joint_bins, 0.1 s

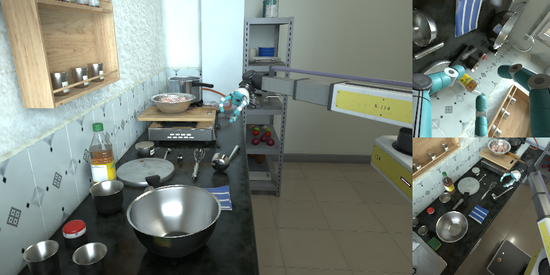R joints 52 144 169 60 -113 -103, 614 -392 256, 39 80 -46, 20 41 89, 55, tips 0 -35 147, 31 17 147, -31 17 147. Torso joints 708. Camera 604 861 589, 8 -94 -33, -100 -9 -1

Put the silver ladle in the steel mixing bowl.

128 128 128 128 128 128 98 128 128 128 128 128 128 128 128 128 120
